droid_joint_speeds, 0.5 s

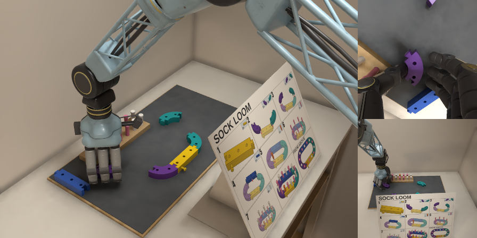R joints 10 59 7 80 -7 43 -134, 834 -70 38, -3 3 -100, -69 73 4, 39, tips 0 -33 175, 30 30 178, 0 30 178, -30 30 178. Torso joints 554. Base. Camera 205 522 823, 45 -67 -59, -82 -57 2

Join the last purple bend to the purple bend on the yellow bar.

[0.00, 0.01, 0.00, 0.00, 0.00, 0.00, 0.00, 0.92, 0.000, 0.022, -0.004, 0.000, -0.014, -0.002, 0.000, -0.014, -0.002, 0.000, -0.014, -0.002, 0.000, 0.000, 0.000, 0.000]
